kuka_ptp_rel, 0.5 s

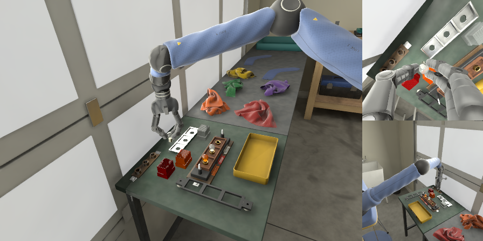R joints 122 13 -127 74 -71 38 -81, 915 -87 922, -2 -1 -100, -67 -74 1, 12, tips 0 -18 176, 15 17 177, -15 16 177. Torso joints 475. Base. Camera 373 522 1465, 53 -68 -51, -82 -57 -9

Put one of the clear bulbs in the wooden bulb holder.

PTP_REL {A1 -6.03, A2 -9.25, A3 -3.50, A4 -15.64, A5 0.36, A6 4.23, A7 5.22}
GRIP(0.0)
